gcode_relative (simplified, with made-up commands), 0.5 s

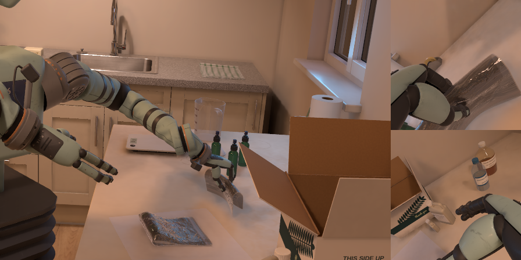R 495 -49 374, -25 86 -44, 94 9 -34, 81, tips 13 -10 103, 18 89 104, 3 90 105. L 267 621 65, 11 22 -97, -43 -87 -24, 0, tips 13 -33 104, 18 -46 106, 4 -46 105. Camera 1214 -625 717, -62 72 -30, 74 67 8

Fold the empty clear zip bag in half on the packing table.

T1 G91 G1 X0.0 Y0.1 Z0.0
T2 G91 G1 X-112.1 Y15.8 Z2.8 A10.9 B-4.9 C0.5 S0.5
